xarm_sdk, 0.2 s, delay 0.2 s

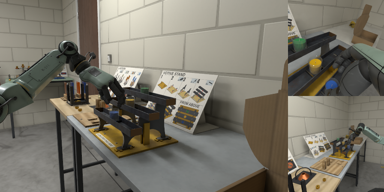R 496 132 156, 38 16 -91, 49 -87 5, 59, tips 20 17 149, 31 95 150, 8 95 150, -13 48 80. Base. Camera 296 -689 329, 37 91 -18, 93 -38 1
arm.set_servo_cartesian([496.0, 131.7, 155.8, 176.7, -24.5, 30.9])
arm.set_gripper_position(435)
arm.move_thumb(19.5, 17.1, 148.8)
arm.move_index(30.8, 95.2, 150.3)
arm.move_middle(7.7, 95.0, 150.3)
arm.move_ring(-13.3, 48.1, 79.5)
base.move(0.0, 0.0, 0.0)

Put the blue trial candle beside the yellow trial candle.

arm.set_servo_cartesian([495.5, 132.2, 233.7, 167.4, -23.6, 34.7])
arm.set_gripper_position(438)
arm.move_thumb(19.4, 17.2, 148.8)
arm.move_index(30.7, 95.4, 150.3)
arm.move_middle(7.6, 95.1, 150.3)
arm.move_ring(-13.3, 48.1, 79.6)
